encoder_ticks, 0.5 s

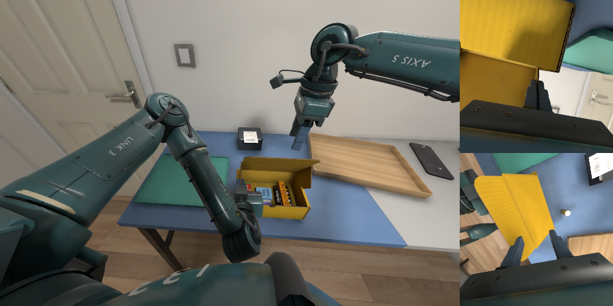R joints 110 20 -94 82 -71 92 -32, 489 -48 265, 1 5 -100, 100 8 2, 52. L joints 93 6 -130 126 23 -115 144, 423 81 109, 93 22 -31, -23 97 -2, 2. Torso joints 365. Base. Head 17 40. Camera 111 24 502, 73 22 -64, 28 -96 0
3294,2272,982,2980,1235,3100,1686,52,3112,2117,568,3484,2313,735,3685,2,365,0,0,2048,2236,2504

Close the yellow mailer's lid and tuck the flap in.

3270,2202,972,2918,1230,3128,1591,52,3111,2120,570,3482,2319,743,3681,0,364,0,0,2048,2237,2503
